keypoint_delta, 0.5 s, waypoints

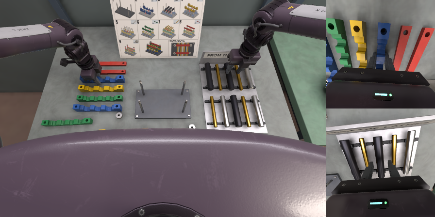R 332 599 432, -1 100 0, 100 1 1, 42. L -325 655 418, 0 100 0, 0 0 100, 22. Base. Head 0 68. Camera 664, 0 93 37, 100 0 0

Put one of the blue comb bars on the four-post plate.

R500500500 L654385458500499478500499521 B500500500
